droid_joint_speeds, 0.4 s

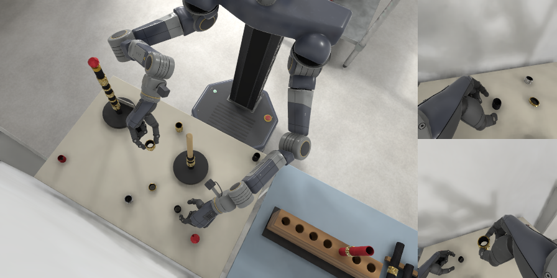R joints 31 87 -55 95 48 -89 98, 602 -96 296, 37 53 -76, 82 -57 0, 14, tips 15 26 124, 15 66 125, 7 45 62, -10 43 56, -22 42 51. L joints 23 58 -48 57 64 -53 24, 694 83 50, 0 -64 -77, -100 0 0, 27, tips 15 -18 124, 15 -75 125, 6 -43 74, -10 -40 66, -22 -39 60. Torso joints 420. Base. Camera 819 193 1202, -33 -14 -93, -49 87 4

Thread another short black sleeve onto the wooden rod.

[-0.11, 0.31, 0.34, 0.09, 0.51, -0.24, -0.17, 1.00, 0.000, 0.000, 0.000, 0.000, 0.000, 0.000, 0.000, 0.000, 0.000, 0.000, 0.000, 0.000, 0.000, 0.000, 0.000, 0.00, 0.00, 0.00, 0.00, 0.00, 0.00, 0.00, 0.72, 0.000, 0.000, 0.000, 0.000, 0.000, 0.000, 0.000, 0.000, 0.000, 0.000, 0.000, 0.000, 0.000, 0.000, 0.000, 0.001, 0.000, 0.000, 0.000]
